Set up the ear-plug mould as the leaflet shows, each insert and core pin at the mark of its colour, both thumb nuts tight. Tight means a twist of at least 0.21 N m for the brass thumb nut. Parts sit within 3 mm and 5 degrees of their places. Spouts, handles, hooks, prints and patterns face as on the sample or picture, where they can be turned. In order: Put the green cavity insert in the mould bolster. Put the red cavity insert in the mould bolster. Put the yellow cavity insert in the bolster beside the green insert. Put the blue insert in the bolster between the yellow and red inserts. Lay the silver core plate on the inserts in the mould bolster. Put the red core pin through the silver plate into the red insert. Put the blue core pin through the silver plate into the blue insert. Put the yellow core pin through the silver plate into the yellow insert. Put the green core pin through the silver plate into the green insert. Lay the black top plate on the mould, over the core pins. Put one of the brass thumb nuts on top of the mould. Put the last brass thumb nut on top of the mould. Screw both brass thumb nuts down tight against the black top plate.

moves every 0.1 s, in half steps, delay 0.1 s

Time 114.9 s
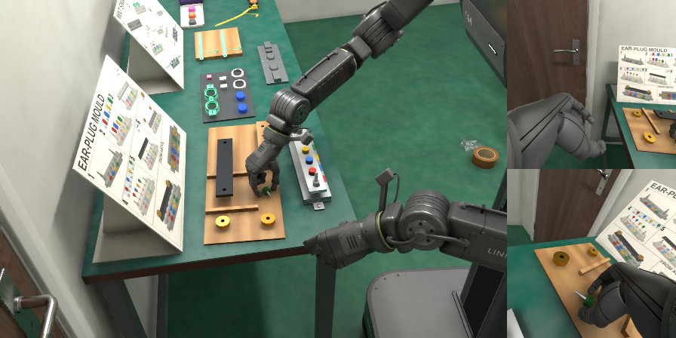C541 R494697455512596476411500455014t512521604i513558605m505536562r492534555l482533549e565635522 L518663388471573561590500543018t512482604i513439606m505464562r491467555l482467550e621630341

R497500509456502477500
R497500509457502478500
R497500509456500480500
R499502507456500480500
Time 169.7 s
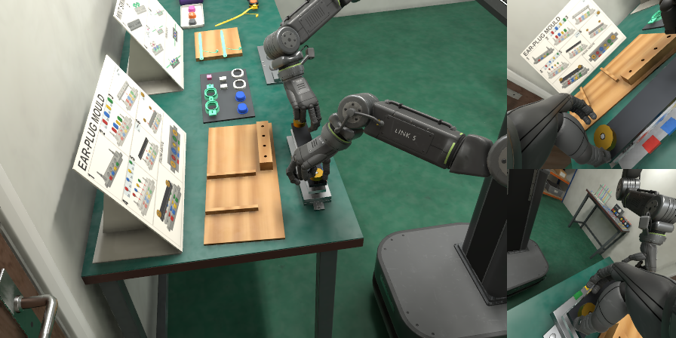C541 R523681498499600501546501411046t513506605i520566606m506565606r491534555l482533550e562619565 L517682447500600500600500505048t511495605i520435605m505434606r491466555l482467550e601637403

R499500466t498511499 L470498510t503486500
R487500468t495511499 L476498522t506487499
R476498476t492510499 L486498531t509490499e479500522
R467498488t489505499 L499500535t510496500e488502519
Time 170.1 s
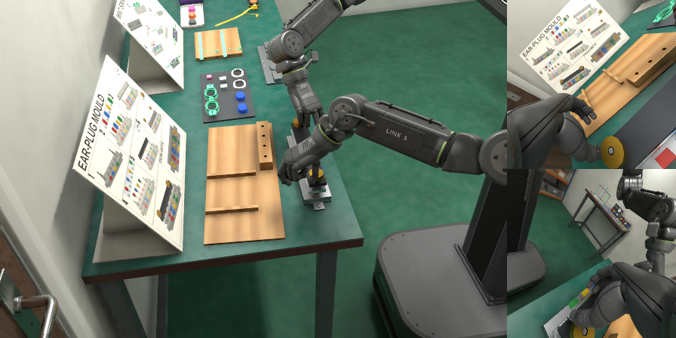C541 R523681492500600501545501411036t521517604i520566606m506565606r491534555l482533550e560620561 L513682448500600500600500504034t507481604i520435605m505434606r491466555l482467550e598636406

R468498505t489499500 L512500534t509501501
R472500517t491494500 L523502528t507505501
R481500529t494491501 L533502518t505508501
R491498533t498490501 L535500506t502511501
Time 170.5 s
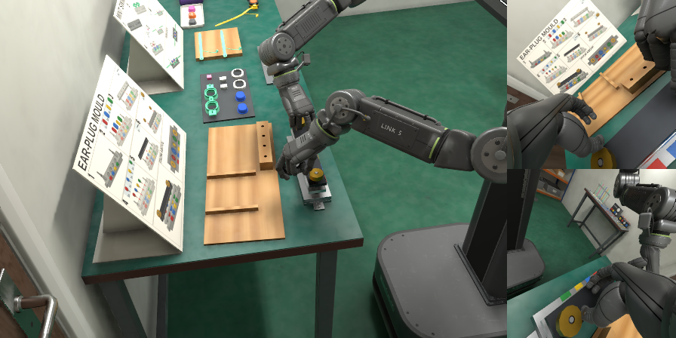C541 R517681492500600501546501411029t508523603i520566606m506565606r491534555l482533550e559619558 L514682453500600500600500505029t517476603i520435605m505434606r491466555l482467550e598637407

R505498535t501488501 L535500492t499513501
R516498532t504489501 L529500481t495514501
R527498521t507493501 L521500473t493512501
R533500509t508497501 L511500466t492509501
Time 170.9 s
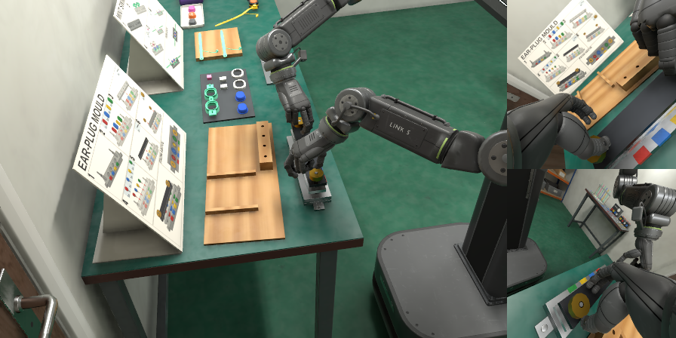C541 R518681498500600501546501411043t506510604i520566606m506565606r491534555l482533550e560619563 L519682453500600500600500505040t521487604i520435605m505434606r491466555l482467550e602638405

R532500495t506500501 L495500465t490504500
R529500484t505503500 L484500471t492498500
R521500476t503505500 L476500482t495496500
R511500472t501507500 L473500491t498494500
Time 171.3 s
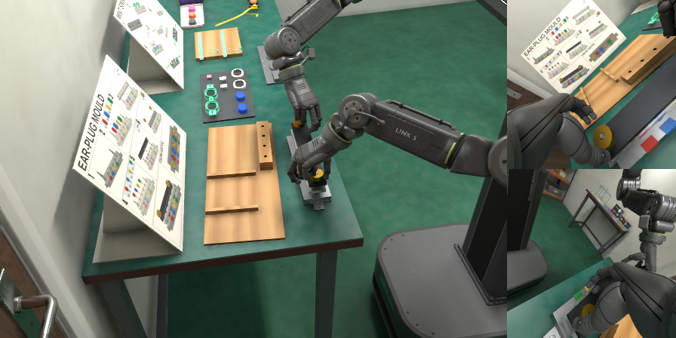C541 R523681497499600501546501411047t515506605i520566606m506565606r491534555l482533550e562620565 L518682447500600500600500505048t510495604i520435605m505434606r491466555l482467550e602637402

R498498468t498508500 L476500485t501493500
R488498469t495508500 L483498478t503492500
R476498476t492508500 L505500477t504493500
R469498486t491507500 L529500487t503497500
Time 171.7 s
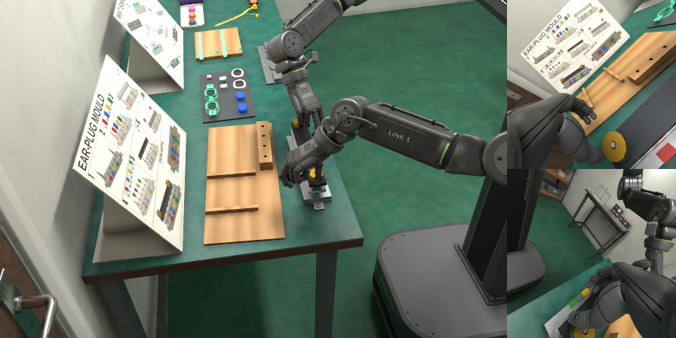C541 R523681493500600501545501411041t524512604i520566606m506565606r491534555l482533550e561620561 L514682445500600500600500505041t510488604i520435605m505434606r491466555l482467550e600636402

R465500499t488502500 L545502502t502500500
R468500513t486495500 L547500520t502501500
R476502527t485490500 L536500535
R487502537t489486501 L525498543e502508513
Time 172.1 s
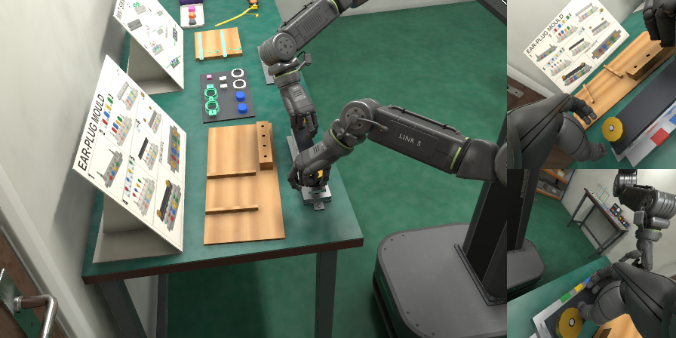C541 R518681492500600501545501411027t513525603i520566606m506565606r491534555l482533550e559619558 L521682445500600500600500505040t512487604i520435605m505434606r491466555l482467550e605637401

R502500538t494485501 L512498534
R515500534t500487501e509496531
R527498521t503492501e511498532
R533498509t505496501e512500528
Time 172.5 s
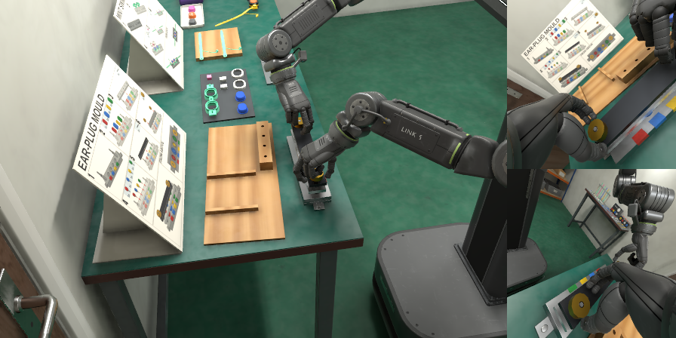C541 R518681498500600501546501411044t504509604i520566606m506565606r491534555l482533550e560619563 L522682450500600500600500505040t513487604i520435605m505434606r491466555l482467550e604638402

R532498498t507502501e510502518
R529500487t507506501
R522500477t506509500
R512500467t503510500
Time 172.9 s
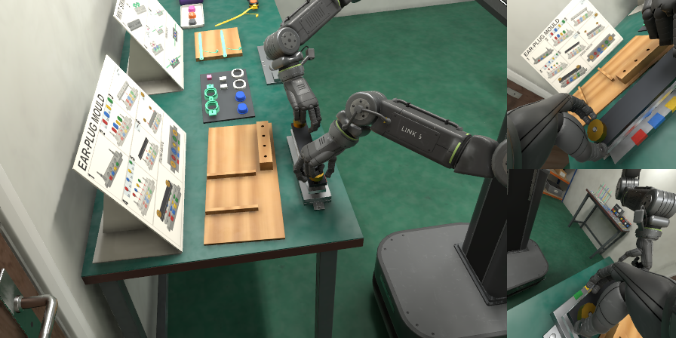C541 R523681498499600501546501411048t512505605i520566606m506565606r491534555l482533550e562619565 L522682450500600500600500505040t513487604i520435605m505434606r491466555l482467550e604638402

R499498466t501512499
R489498465t498512499
R492498465t494510499
R496498463
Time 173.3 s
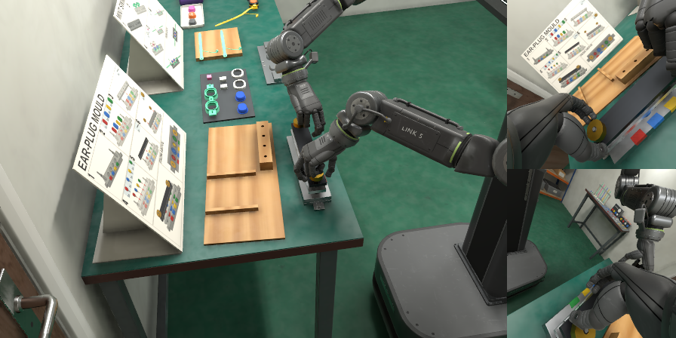C541 R523681493500600501545501411038t522515604i520566606m506565606r491534555l482533550e561620561 L523682450500600500600500505040t513487604i520435605m505434606r491466555l482467550e604638402

R483500472t490502500
R464498485t496497501 L501498501
R453498508t499495501
R454496528
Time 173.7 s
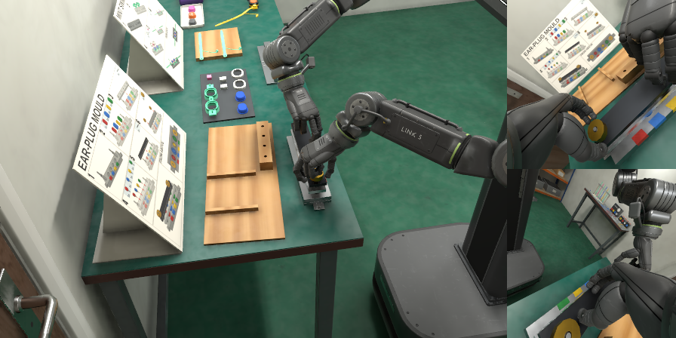C541 R519682488500600501546501411036t512517604i520566606m506565606r491534555l482533550e558619555 L522682450500600500600500505040t513487604i520435605m505434606r491466555l482467550e604638402

R467498546t501497500
R483498555
R510498556
R529498550
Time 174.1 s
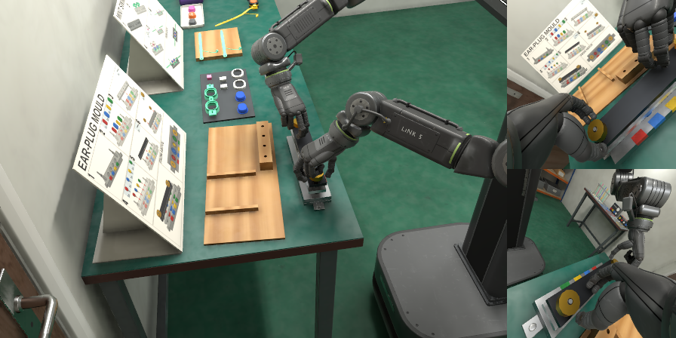C541 R514681496500600501546501411040t512513605i520566606m506565606r491534555l482533550e558618558 L522682450500600500600500505040t513487604i520435605m505434606r491466555l482467550e604638402

R532498533
hold
hold
hold
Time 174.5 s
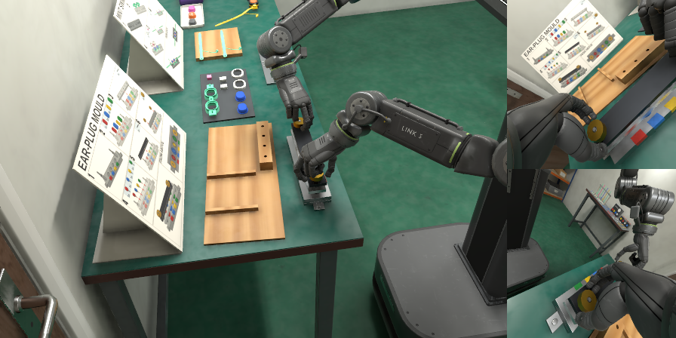C541 R518681501499600501545501411040t513513605i520566606m506565606r491534555l482533550e561619564 L523682450500600500600500505040t513487604i520435605m505434606r491466555l482467550e604638402

hold
hold
R504498490 L492498503
R510498481 L482498502
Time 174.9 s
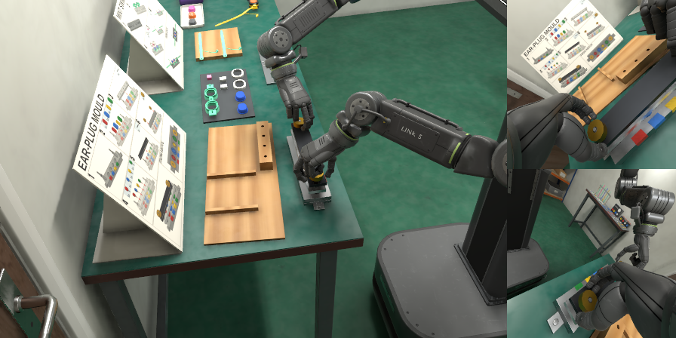C541 R518681501500600501546501411040t513513605i520566606m506565606r491534555l482533550e561619564 L522682450500600500600500505040t513487604i520435605m505434606r491466555l482467550e604638402

R518498481 L477498489
R527498490e503500511 L480500478
R531498491 L476500476
R529498484t500505500 L469500481t498492500
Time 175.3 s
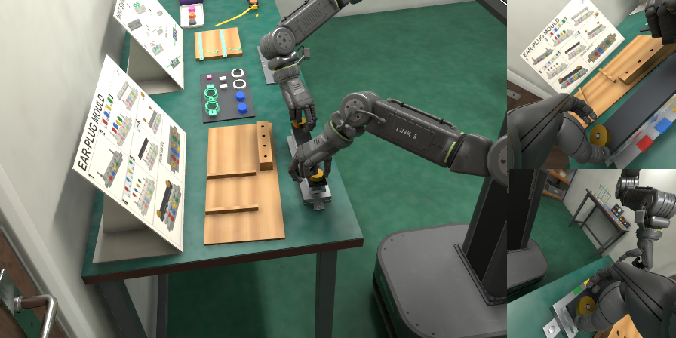C541 R520681499499600501546501411044t512509605i520566606m506565606r491534555l482533550e561619565 L519682449500600500600500505047t514494604i520435605m505434606r491466555l482467550e602637402

R522500474 L465500494t499489500
R514500469t500509500 L463500506t501485500
R499500466t498511499 L463498506t505485500
R488500469t495511499 L469498501t508487500
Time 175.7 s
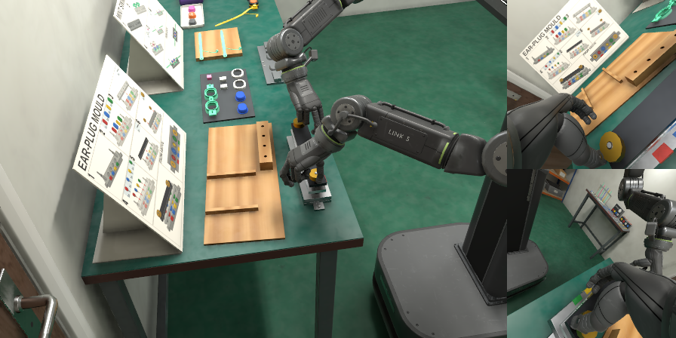C541 R524681495500600501545501411045t518508605i520566606m506565606r491534555l482533550e561620564 L513682447500600500600500504042t505489604i520435605m505434606r491466555l482467550e598636404

R477498478t492510499 L491498483t509493500
R470498485 L516500471t503501500
R467498496t487500500 L539500471t500506501
R469500509t488494500 L551500482
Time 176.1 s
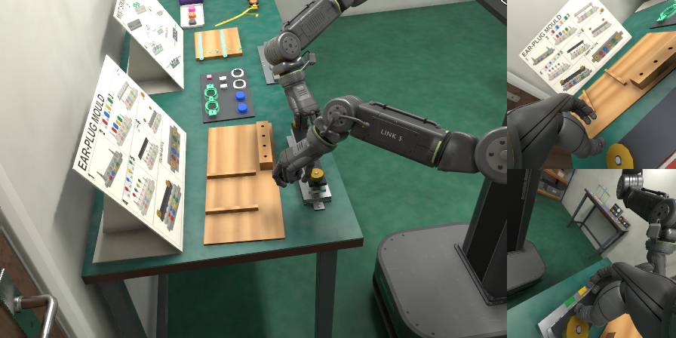C541 R520681491500600501545501411029t517524603i520566606m506565606r491534555l482533550e559619559 L512682445500600500600500505034t514481604i520435605m505434606r491466555l482467550e599636402

R478500523t491491501 L552498503t499505500
R484500531t496490501 L550498523t499502500
R481498529t500491501 L539498537
R476498522t503492501 L526500542
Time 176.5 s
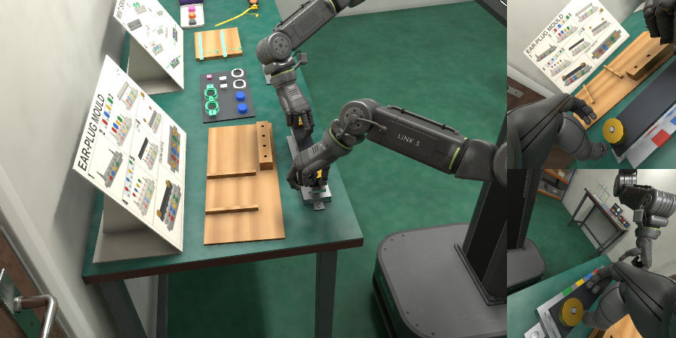C541 R516681495500600501546501411037t505516604i520566606m506565606r491534555l482533550e559618559 L520682445500600500600500505040t513487605i520435605m505434606r491466555l482467550e605637400

R485498519t505497500e490486499 L512500531
R499498524t505500500e495482517
R517500528t504502500e503488534
R529498525e511494538
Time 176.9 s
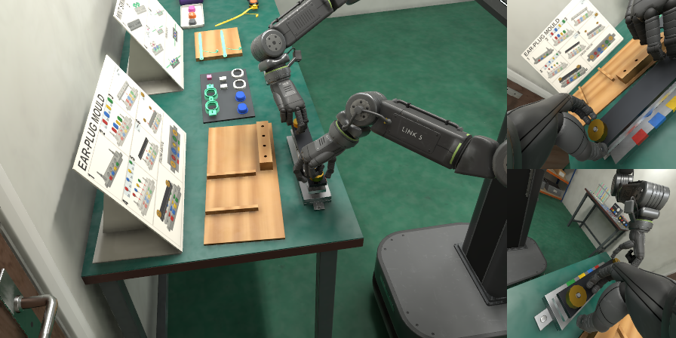C541 R514681498500600501546501411041t511512604i520566606m506565606r491534555l482533550e558616561 L522682450500600500600500505040t513487605i520435605m505434606r491466555l482467550e605638403

R526498516
R517498508 L503498500
hold
hold
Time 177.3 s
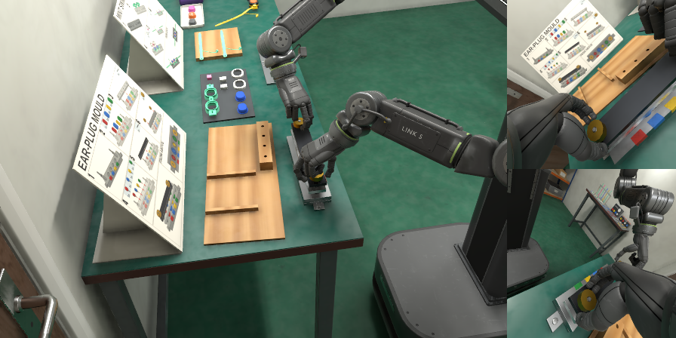C541 R517681501499600501546501411040t512513604i520566606m506565606r491534555l482533550e559616565 L523682450500600500600500505040t513487605i520435605m505434606r491466555l482467550e605638403

hold
hold
Rt500505500i500494500m500494500 Lt500494500i500505500m500506500
hold
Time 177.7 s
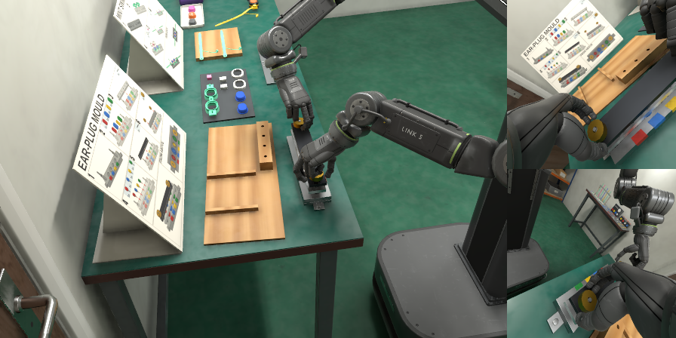C541 R517681501500600501546501411038t512514604i520564606m506564606r491534555l482533550e559616565 L522682450500600500600500505037t513486605i520436605m505436606r491466555l482467550e605638403

Rt500505500i500493500m500494500 Li500505500m500506500
Rt500504500i500493500m500499500 Lt500495500i500505500m500506500
Rt500504500i500493499 Lt500500499i500505500m500506500
Rt500504500i500498499 Li500503500m500506500
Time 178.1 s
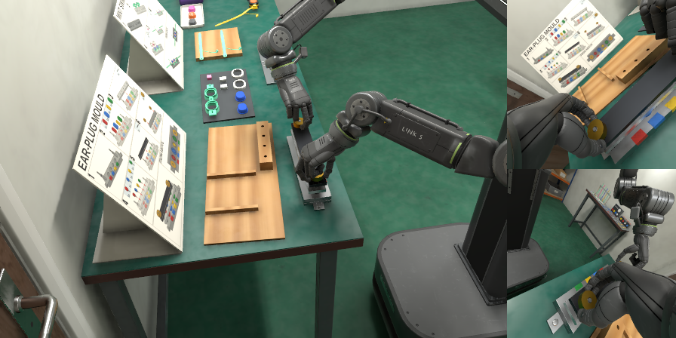C541 R518681501500600501546501411028t512519605i521557606m506560606r491534555l482533550e559616565 L523682450500600500600500505027t513482605i520441606m505443606r491466555l482467550e605638403

Ri499496499m500496499 Lt500495499m500502499
Rt501509498i498492498m500493498r500500499l500500499 Lt501487498i499505499m500504498r500500499l501500499
Rt501516495i498488497m499490496r500500498l501500498 Lt501480496i499508498m500506497r500500497l501500498
Rt502517495i498488497 Lt502480494i499509497m500508496
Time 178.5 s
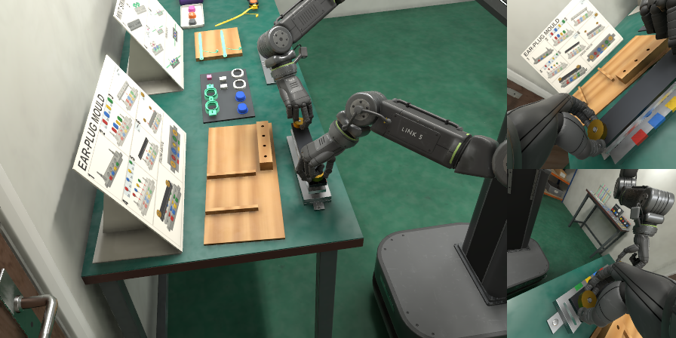C541 R518681501500600501546501411025t513520604i520557606m505559605r491534554l482533549e559616565 L523682450500600500600500505025t513480604i520442606m505444606r491466554l482467549e605638403

R500498500500516500500t501514496i499490497m500492497r500500498l501501498 L501498501500514500500t502480495i499510497m500509496l501500498
R500498500499544501500t501515495i498490497r500500498l501500498 L500498500500542500500r500500498l501500498e488474463
R500498500499570501500t501516495i498489497m500491497r500500498l500500498 L500498500500566500500r500500498
R500498500499584501500r500500498l500500498 L500498500500580500500r500500498l500500498
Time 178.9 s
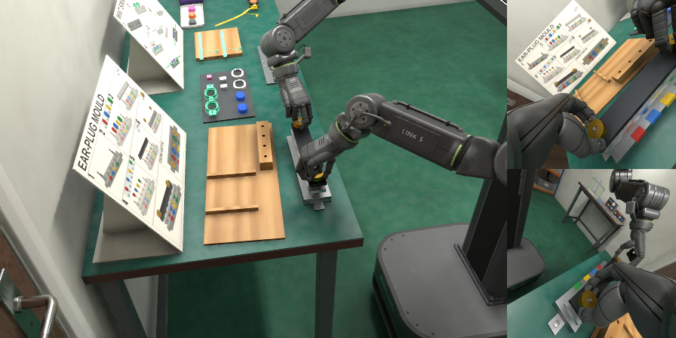C541 R518682501500600501527501404024t512521604i520556606m506559605r492534552l483533547e562617569 L522682450500600500599500486024t514480605i520442605m505445605r492466551l483467546e604635398

R500498500499590501500r500500498l500500498 L500498503501584501500
R500498500499592501500 L500498503501584501500t499481494i499511497m500508497r500500498l500500498
R500498500499592501500r500500498l500501498 L501498501501584501500
R500498500499590501500 L501498501500586500500
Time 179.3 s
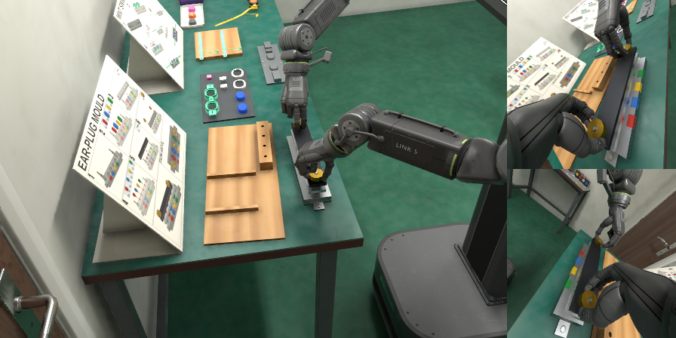C541 R518682500500600502475502403024t513521604i520556606m505559605r492534550l482533545e568618577 L522682450500600500580500441024t513479605i520442605m505444605r492466549l482467544e598626390

R500498500497590503500 L501498501500586500500r500499499l500499499
R499498501497592503500r500501499l500501499 L501498501500586500500
R499498501497592503500 L501498501501586499500
R499498501499592501500 L503498503501586499500
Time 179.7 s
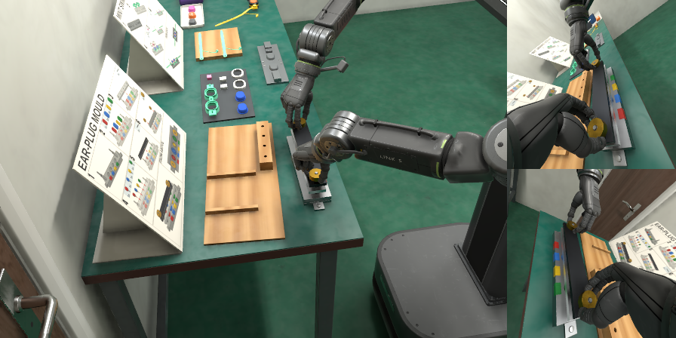C541 R518682500500600501430501428024t512521604i520556606m505559605r492535548l482535543e574624578 L522682450500600499542500409024t516479604i520440606m505445605r492466548l482466543e590620390

R499498501499592501500 L503498503503572500500t496483495i499513497r500499499l500499499
R500498503500592503500t502515496i498490497m500493498r500501499 L504498504501546501500
R500498503500576503500t502513497i499492498
R501498504500548503500t503515497i498491498
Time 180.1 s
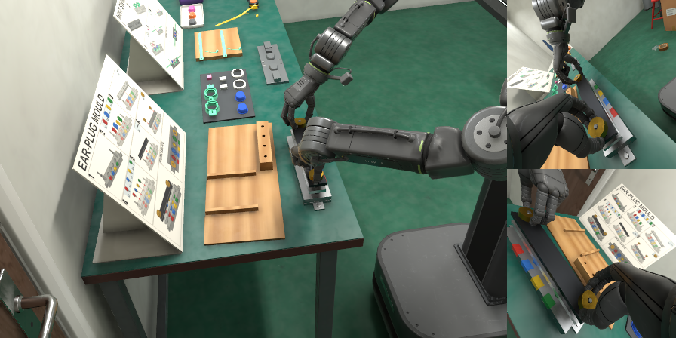C541 R517682500500600500404500472024t510520604i521555605m506559605r492536547l482535543e581633571 L521682450499600501513501401022t513478604i520440606m505447605r492465547l482465543e585619393

R501498504t505517495i498491497m499492497 L509498503499504499500
Li498515496m500505498r499499499
R503498503501502501500t506518495
Ri498490497m499492498
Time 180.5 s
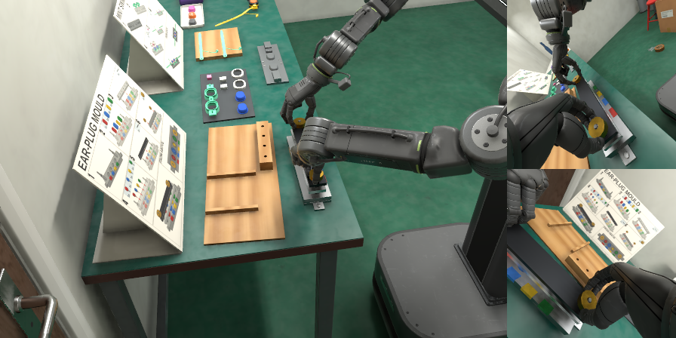C541 R517682500500600500402500481024t510520604i521556605m506558605r492536547l482535543e582635569 L521682450500600500511501401022t513478604i520440606m504447605r491464547l482465542e585619394

R501498501
Rt505513497i498492498m500494498 Lt500488497i499511498m501504499
Rt502504499i499498499m500498499 Lt500496499i500504499m500501499
Rt500499500i500501500m500501500 Lt500501500i500499500m500499500
Rt500499500i500502500m500502500 Lt500501500i500499500m500499500
Rt500499500i500502500m500502500 Lt500501500i500498500m500498500
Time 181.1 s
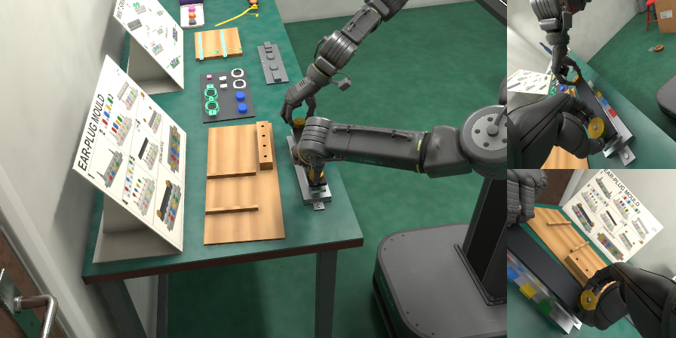C541 R517682500499600501402499482028t509518604i522558605m505559605r492536547l482535543e582635569 L521682450500600500511500401026t512480604i520439606m504445605r491464547l482465542e585619394

Rt500498500i499502500m500503500 Lt500502500i500498500m500498500
Rt501495500i499506500m500505500r500499501l500500501 Lt500505500i500495500m500493500r500501501l500500501
Rt502496500i499506500m500504500r500499504l500500502 Lt500506500i500497500m501491500l501502502
Rr500499503l500499503 Lt500504500m501492500r500502505l500501503
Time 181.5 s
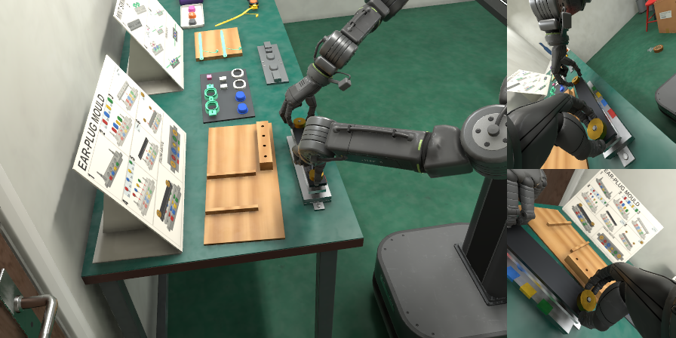C541 R517682500499600501402499481036t510515604i521563606m505564605r492535549l482535544e582635569 L522682450500600500511500401035t512484604i520435606m504438605r491465548l482466543e585619394

Rt502499501r500499506l501498505 Li500501500m501497500l501501505
R503498500500494500500l500499503 L503498500500494500500
R503496500500468500500l500500502 L501496499500470500500r500500502l501501503
R503494500500436500500r500500502l500500501e473460543 L501496499500442500500r500500502l500501502
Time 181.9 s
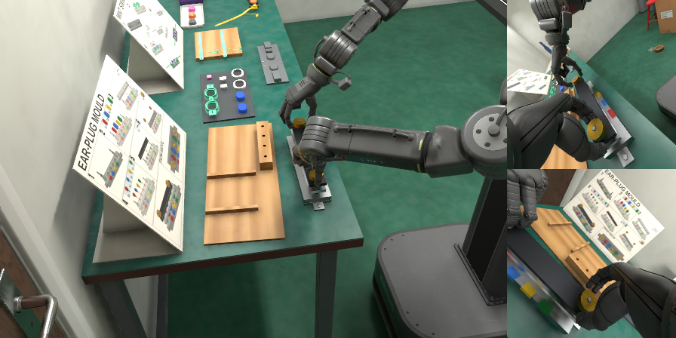C541 R517682500499600501403500476039t512513605i520565605m505565605r492534554l482533548e581634570 L522682450500600500516500401038t512486604i520435606m505435605r491466552l482467548e586619393

R503496500500414500500l501499502 L501496499500422500500
R503496503499404499500 L501496501501418501500r500500502l500500501
R503498503499400499500 L501496501501440501500
R501496504499406499500
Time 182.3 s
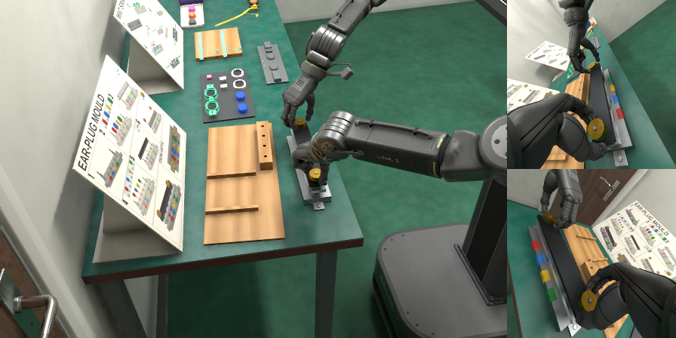C541 R518681500500600501428501430039t512514605i520565605m505565605r492534555l482532550e575624578 L522682450500600500556500417038t512486604i520435606m505435605r491466555l482467550e592620388

R499496504499434501500 L501498501501488501500r500500501
R499496501497464500500
R501496501 L503498500
hold
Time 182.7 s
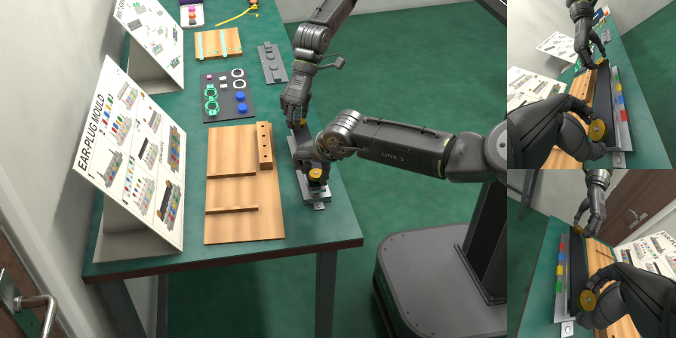C541 R517681500499600500451500413039t512514605i520565605m505565605r492534556l482532550e570619579 L522682450500600500560501420038t512486604i520435606m505435605r491466555l482467550e593621388

R503498500500500500500
hold
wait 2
Rt500506500i499494500m500495500 Lt500495500i500507499m500505500
hold
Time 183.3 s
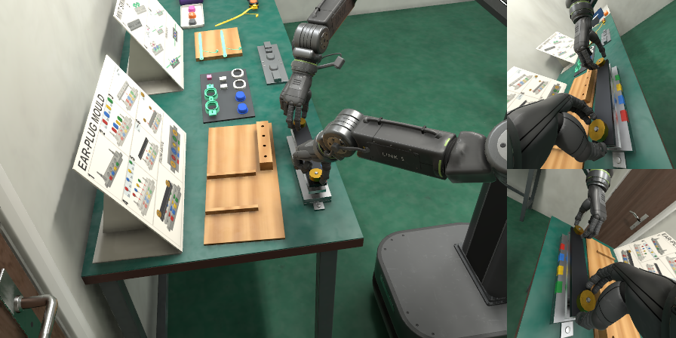C541 R517681500499600500451500413038t512514605i520565605m505565605r492534556l482532550e570619579 L522682450500600500560501420038t512486604i520436606m505435605r491466555l482467550e593621388

Rt500506500i500494500m500495500 Li500506500m500505500
Rt500505500i500494500m500495500 Lt500496500i500502500m500505500
Rt500500499i500497500m500495500 Lt500501500i500499500m500505500
Rt501508498i499496499m500498499 Lm500505500
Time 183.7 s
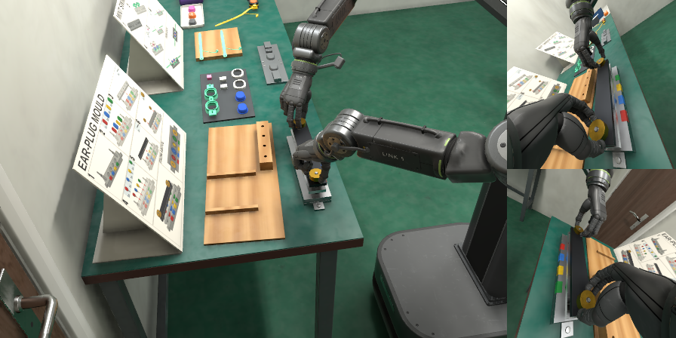C541 R517681500499600500451500413027t512519605i520558606m505559605r492534556l482532550e570619579 L522682450500600500560501420028t512482604i520441606m505442605r491466555l482467550e593621388

Rt502520494i499491497m500493497r500500498l500501499 Lm500505500
Rt503531488i498486495m500488494l500500498 Lt501494499i500504499m500502499
Rt503533487i498484495m499486494r500500497 Lt501485497i499508498m500505497r500500498l501499498
Rl501500498 Lt501484497m500506497
R503498500500512500500i498484495r500500498l501500498 L503500500500512500500t502482496i499508499m500508497r500500497
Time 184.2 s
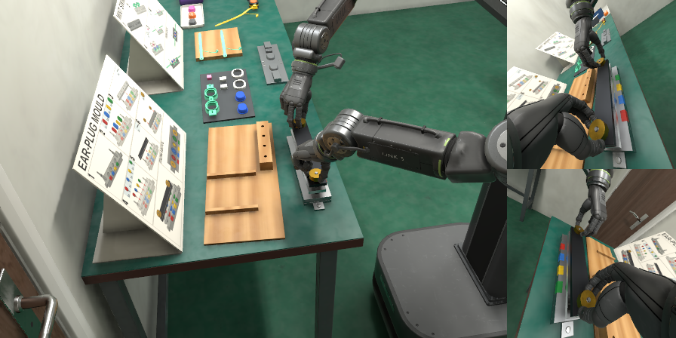C541 R517681500500600500451500413024t513521604i520557605m504558605r492534553l482533548e570619579 L522682450500600500560501420024t512480604i520442605m505445605r491466554l482467548e593621388

R503498500500534500500r500500498 L503500500499534499500t502480494i499510497m500509496l500500498
R501498499500554500500t503531487m500486494r500500498l500500498 L501500501499554499500t502479493i499512497m500510496r500500498
R500498500500566500500 L503500503500568500500t502478493m500511496r500500498l500500498
R499498501501558501500m500485494r500500498l500500498 L504498504501560501500t500476491i499515496m500512495r500500498
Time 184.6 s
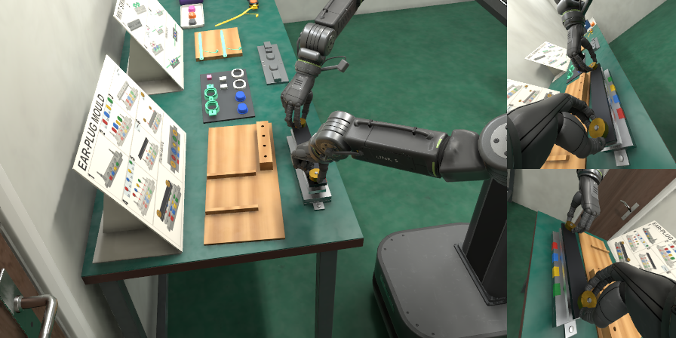C541 R518681500500600500431501427023t509521604i520556605m504559605r492534551l483533545e574623579 L521682450500600500538500408023t516479604i520441605m505446605r491466551l482466546e589619390

R499498501500538503500 Lt498473489i498517495m500513494r500500498l500499498
L506498503500518500500t496471488i498518494r500499498
Rt510531487r499501498l500501499 Lr500499498l500499498
R500498503500502500500 Lr500499498
